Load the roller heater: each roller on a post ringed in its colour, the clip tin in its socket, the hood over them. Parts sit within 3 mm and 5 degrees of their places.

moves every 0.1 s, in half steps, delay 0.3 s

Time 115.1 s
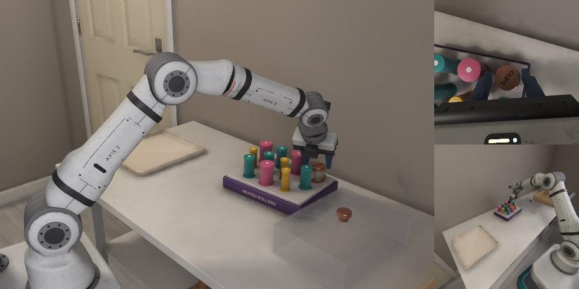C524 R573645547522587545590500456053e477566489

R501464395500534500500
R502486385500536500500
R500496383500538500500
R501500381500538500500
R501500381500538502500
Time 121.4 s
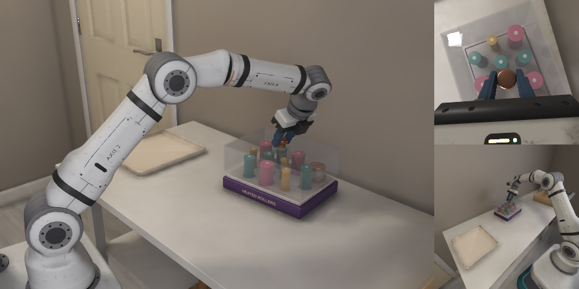C524 R546633552473587542585500553033e477567492

R500498500
hold
R500502502
R500504502
R500508500
R498508500
R498506500
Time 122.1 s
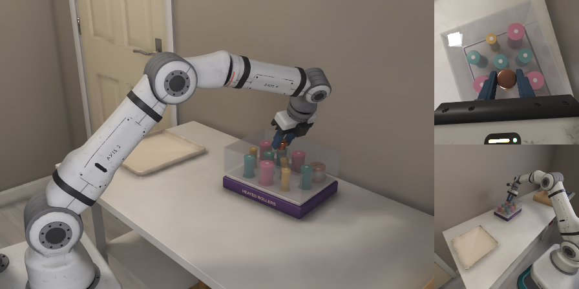C524 R546634552473587542585500553033e477567492

R500506500
R500506498
R500508498
hold
hold
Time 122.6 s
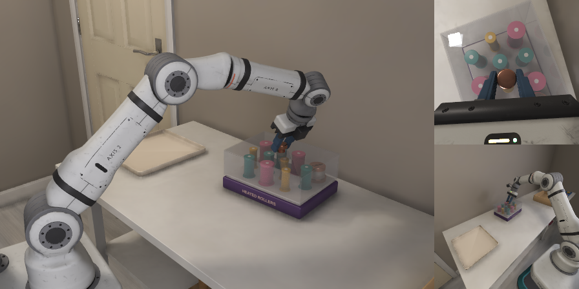C524 R546637552473587542585500553033e478567492

hold
R500500500500500500514
hold
hold
hold
hold
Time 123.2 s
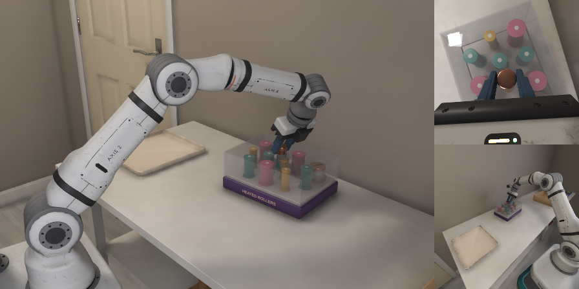C524 R546638552473587542585500553035e478568492

hold
R498488500
R498472500
R500452498
R504438493500500500533
R510424484
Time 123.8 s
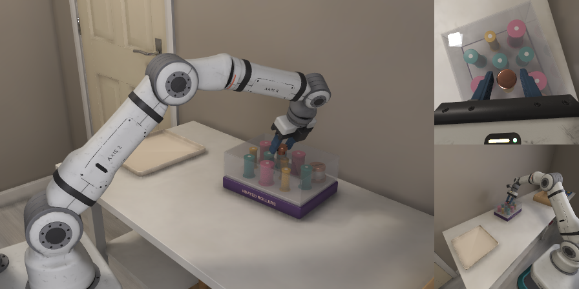C524 R546637552473587542585501553047e478568492

R514416477
R517418473
R515428475
R513446481
R508462485
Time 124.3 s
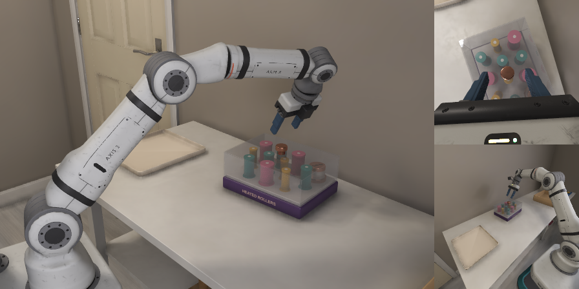C524 R548621549473587542585500553065e477566491

R504480493
hold
hold
hold
hold
